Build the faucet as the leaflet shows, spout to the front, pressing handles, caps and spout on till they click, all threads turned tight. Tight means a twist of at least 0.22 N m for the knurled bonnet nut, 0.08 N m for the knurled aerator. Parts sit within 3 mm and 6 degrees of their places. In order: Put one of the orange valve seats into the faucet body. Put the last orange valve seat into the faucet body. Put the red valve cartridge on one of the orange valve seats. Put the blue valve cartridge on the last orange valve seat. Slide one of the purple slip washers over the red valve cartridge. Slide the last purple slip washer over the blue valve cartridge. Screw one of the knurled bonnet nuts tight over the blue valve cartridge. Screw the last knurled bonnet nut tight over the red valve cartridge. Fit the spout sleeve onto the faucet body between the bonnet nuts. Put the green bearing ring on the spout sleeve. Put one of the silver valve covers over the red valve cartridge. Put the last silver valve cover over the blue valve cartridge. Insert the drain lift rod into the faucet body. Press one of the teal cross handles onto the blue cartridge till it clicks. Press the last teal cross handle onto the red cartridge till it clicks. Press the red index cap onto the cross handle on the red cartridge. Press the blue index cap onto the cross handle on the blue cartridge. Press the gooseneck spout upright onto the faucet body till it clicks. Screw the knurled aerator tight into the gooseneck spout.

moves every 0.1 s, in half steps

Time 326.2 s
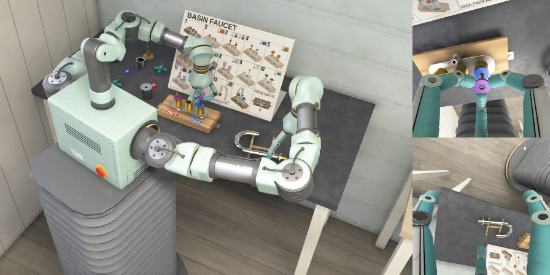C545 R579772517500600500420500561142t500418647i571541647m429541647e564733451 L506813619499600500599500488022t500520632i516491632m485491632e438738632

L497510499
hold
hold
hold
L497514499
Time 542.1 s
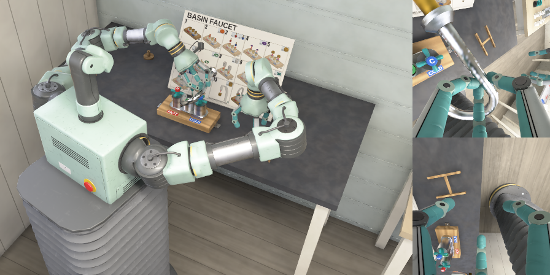C545 R548785554500600499425499434084t500444647i541523647m459523647e563725482 L508780605563572469574433494010t500518646i504491641m494491642e405755627

R432530633502398499500t500509500i490494500m510494500 L458476550405434477500e410616493
R432530633502396499500t500509500i489494500m511494500 L458476550400442480500
R434530632501396502500t500510500i495497500m505497500 L458476548395448483500
R434530632501396502500t500512500i495497500m505497500 L459478549391458485500
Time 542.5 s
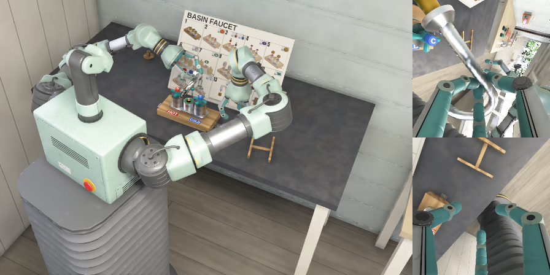C545 R537790577500600499476499403061t500456647i531518647m469518647e556725507 L501776613582541460557441557010t500518646i504491641m494491642e390774625

R433530630503396501500t500512500 L459482549388466487500
R433532630502396499500t500504499i492496498m508496498 L459488549386476488500
R437530625502400499500t500515495i479488491m521488491 L461496548390484490500
R446524606502416499500t500505499i496498499m504497499 L468510540419492492500
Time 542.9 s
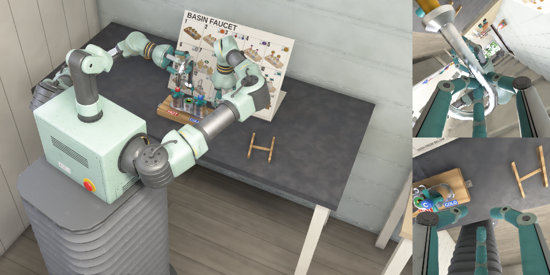C545 R526796600500600499536499407031t500470644i518510643m482510643e543727530 L495774622590508457544488589010t500518646i504491641m494491642e382789618

R459518577503436501500t500501501i507504502m493504502 L476522530453496495500
R477508544503462501500 L488520514482498497500
hold
R498498501502494499500 L500500496
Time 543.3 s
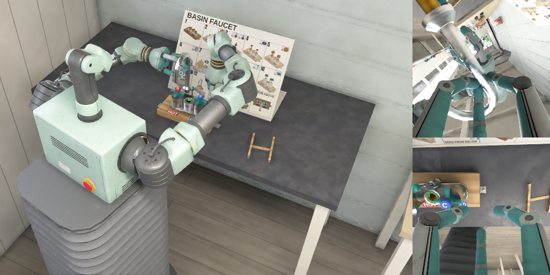C545 R522798609500600499556500417049t500468646i528516646m472516646e535730539 L493777625590500457543500590010t500518646i504491641m494491642e381795615

hold
hold
hold
hold
